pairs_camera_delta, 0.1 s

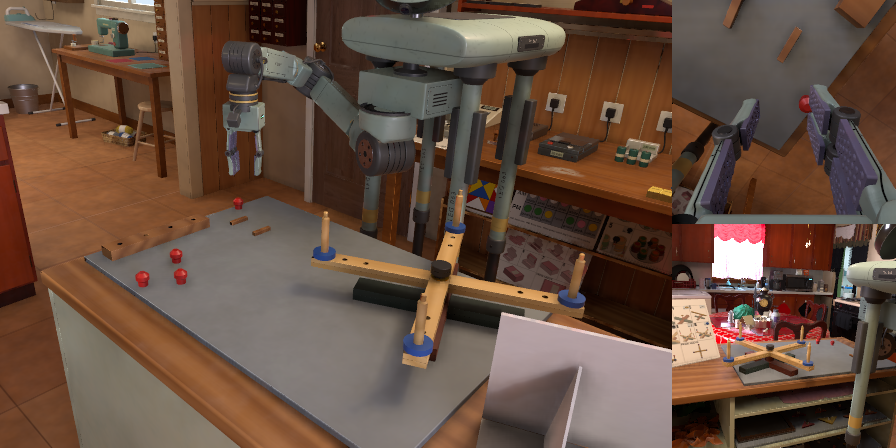R -212 -136 1303, -3 91 41, -99 -10 14, 43. Base. Camera 556, 4 -91 -41

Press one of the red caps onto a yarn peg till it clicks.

position x=-19 y=+6 z=+32 rotation rx=+0.3 ry=-0.1 rz=+0.3 | base forward=+0 left=+0 turn_left=+0.0
